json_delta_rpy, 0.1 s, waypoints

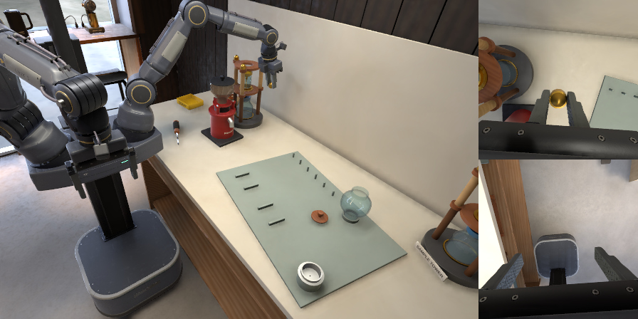R 510 -57 318, 0 0 -100, 0 -100 0, 110. L 194 757 280, 1 22 -97, 100 -1 0, 25. Base. Camera 1094 -131 781, -62 50 -60, 60 80 4

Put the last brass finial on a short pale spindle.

{"right": {"position": {"x": 0.8, "y": -0.1, "z": -0.3}, "rotation": {"roll": 0.0, "pitch": -0.1, "yaw": 0.0}}, "left": {"position": {"x": -46.2, "y": 23.5, "z": 24.8}, "rotation": {"roll": 0.4, "pitch": 0.0, "yaw": 3.5}, "grip": 0.00}, "base": {"forward": -0.8, "left": -0.1, "turn_left": 0.0}}
